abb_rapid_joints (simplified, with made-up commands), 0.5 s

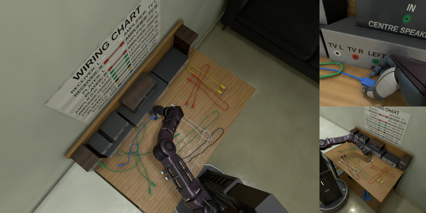R joints 117 89 100 71 -57 -74 -79, -31 -681 12, 50 3 -86, 6 -100 0, 14, tips 13 21 104, 13 58 105, 5 37 62, -8 34 55, -18 33 50. Torso joints 568. Base. Camera 82 -462 1240, -15 -19 -97, -79 62 0
MoveAbsJ [117.2,89.1,100.3,70.6,-57.4,-74.3,-79.5], v10, fine, tool0;
g_MoveTo 13.8;
Set_thumb [13.3,21.0,104.2];
Set_index [13.0,57.9,105.2];
Set_middle [5.4,36.8,62.0];
Set_ring [-8.2,34.3,55.2];
Set_little [-17.8,32.9,50.0];
Set_torso [568.4];
Set_base [0.0,0.0,0.0];

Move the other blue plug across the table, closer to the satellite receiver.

MoveAbsJ [117.4,89.3,100.5,70.4,-57.6,-73.7,-79.5], v10, fine, tool0;
g_MoveTo 6.7;
Set_thumb [12.2,25.9,104.3];
Set_index [12.6,51.8,105.4];
Set_middle [5.3,36.8,62.1];
Set_ring [-8.2,34.2,54.5];
Set_little [-17.3,32.4,49.2];
